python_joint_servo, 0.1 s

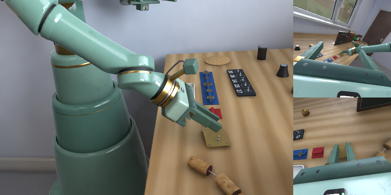R joints -14 13 1 66 61 -1 135, 339 -372 47, 76 -9 -64, -12 -99 1, 21. L joints -22 2 -10 94 120 -67 93, 276 7 264, 41 -91 1, -90 -40 15, 110. Torso joints 511. Camera 178 -866 401, 3 88 -48, 99 -9 -10
right.servo_j([-0.243, 0.234, 0.014, 1.143, 1.068, -0.021, 2.362])
right.gripper.move(0.021)
left.servo_j([-0.377, 0.036, -0.179, 1.635, 2.098, -1.174, 1.624])
left.gripper.move(0.110)
torso.move(0.511)

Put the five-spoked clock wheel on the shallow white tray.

right.servo_j([-0.300, 0.214, 0.009, 1.254, 1.057, -0.093, 2.335])
right.gripper.move(0.018)
left.servo_j([-0.377, 0.036, -0.180, 1.635, 2.097, -1.174, 1.624])
